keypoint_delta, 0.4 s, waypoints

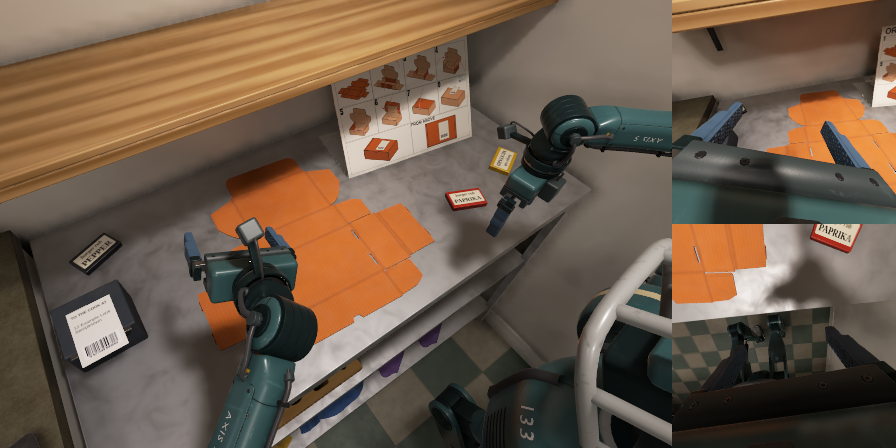R 354 555 471, 0 100 0, 74 0 67, 110. L -138 478 342, -45 35 82, 88 31 35, 110. Base. Camera 751, 3 79 62, 100 -4 0

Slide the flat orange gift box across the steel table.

R500500500500500500500500500 L498541463521562456519619432 B500500500
